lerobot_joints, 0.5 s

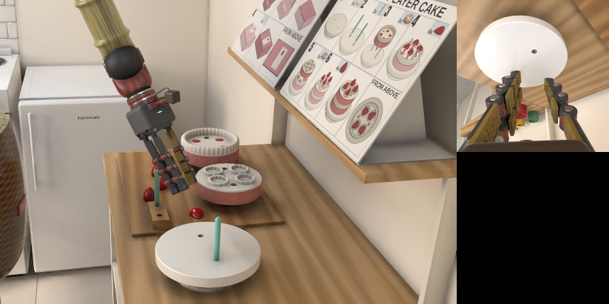R joints -5 -4 61 99 -100 21 -44, 559 -51 1067, 46 -32 -83, 57 82 0, 34. Torso joints 420. Base. Camera 551 -1205 1611, 8 92 -38, 100 -7 4
{"j1.pos": -5.0, "j2.pos": -4.2, "j3.pos": 61.5, "j4.pos": 99.0, "j5.pos": -100.4, "j6.pos": 21.1, "j7.pos": -44.3, "grip.pos": 26, "t1.pos": 420.5, "forward.pos": 0.0, "left.pos": 0.0, "turn_left.pos": 0.0}

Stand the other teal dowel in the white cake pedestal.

{"j1.pos": -18.6, "j2.pos": -13.2, "j3.pos": 68.5, "j4.pos": 103.9, "j5.pos": -103.5, "j6.pos": 22.1, "j7.pos": -37.9, "grip.pos": 26, "t1.pos": 420.5, "forward.pos": 0.0, "left.pos": 0.0, "turn_left.pos": 0.0}
